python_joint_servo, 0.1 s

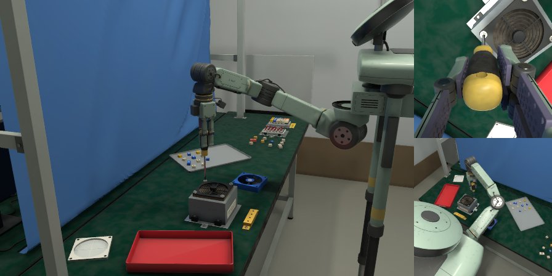R joints 20 107 -73 83 -75 108 -159, 718 217 265, 0 0 -100, -72 69 0, 30. Torso joints 605. Base. Camera 257 1463 712, 32 -89 -31, -94 -33 -2
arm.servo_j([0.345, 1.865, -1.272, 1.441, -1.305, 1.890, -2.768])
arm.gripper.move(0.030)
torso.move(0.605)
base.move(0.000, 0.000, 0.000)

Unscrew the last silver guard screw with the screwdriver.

arm.servo_j([0.341, 1.872, -1.272, 1.431, -1.298, 1.899, -2.752])
arm.gripper.move(0.021)
